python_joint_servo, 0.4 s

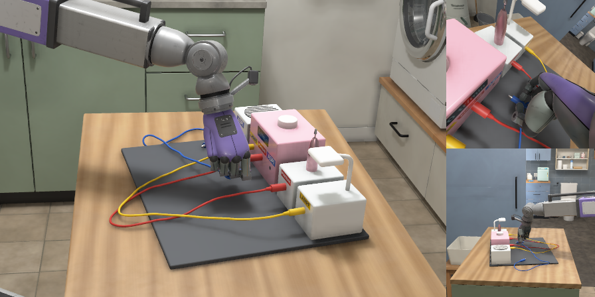R joints 22 81 162 -16 -63 62, 698 -279 41, 7 27 -96, 25 -94 -24, 0, tips 19 37 104, 20 57 104, 7 32 70, -8 28 64, -17 31 56. Torso joints 704. Base. Camera 541 -1441 675, 10 89 -44, 99 -9 4
arm.servo_j([0.375, 1.422, 0.162, -0.280, -1.098, 1.083])
arm.gripper.move(0.000)
arm.move_thumb(0.019, 0.037, 0.104)
arm.move_index(0.020, 0.057, 0.104)
arm.move_middle(0.007, 0.032, 0.070)
arm.move_ring(-0.008, 0.028, 0.064)
arm.move_little(-0.017, 0.031, 0.056)
torso.move(0.704)
base.move(0.000, 0.000, 0.000)

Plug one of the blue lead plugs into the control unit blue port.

arm.servo_j([0.369, 1.419, 0.178, -0.218, -1.015, 1.028])
arm.move_thumb(0.021, 0.050, 0.095)
arm.move_index(0.021, 0.047, 0.098)
arm.move_ring(-0.008, 0.028, 0.063)
arm.move_little(-0.016, 0.031, 0.058)
